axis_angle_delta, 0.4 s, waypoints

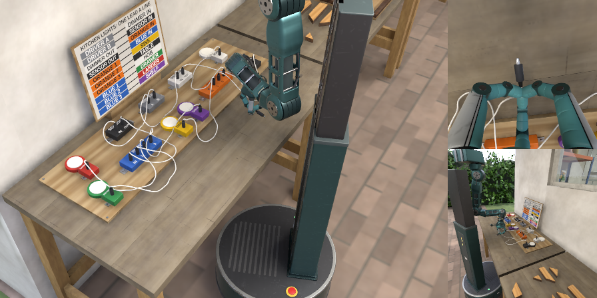R 152 -183 38, 0 0 -100, 91 42 0, 0, tips 0 -7 136, 5 3 136, -6 3 137. Base. Camera 56 1313 1346, 10 -70 -71, -99 -14 1

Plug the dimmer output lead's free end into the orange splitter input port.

position: 11.0 -3.0 8.5; rotation: -0.67 -0.65 0.36 25.9; gripper: 2.9; thumb: 0.0 2.3 -2.4; index: -2.8 -1.7 -3.7; middle: 3.0 -1.7 -3.8
base: 0.0 0.0 0.0
